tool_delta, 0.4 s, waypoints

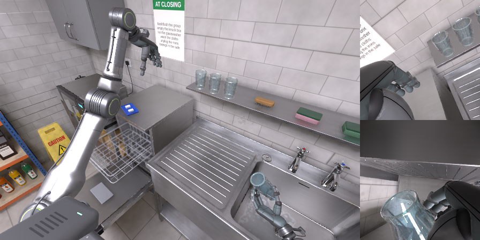R 418 763 464, 0 -64 77, -62 61 50, 63, tips 19 16 148, 25 97 149, 4 96 149, -15 95 144, -33 93 130. L -144 282 816, 0 100 0, -49 0 -87, 114, tips 18 13 147, 25 -124 148, 5 -124 149, -15 -125 145, -33 -123 122. Camera 913, 0 59 81, 100 1 0

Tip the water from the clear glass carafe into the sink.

R499498502500500500485t500530494i499484498m500489498r500496500l500499500 L500500497500500500500
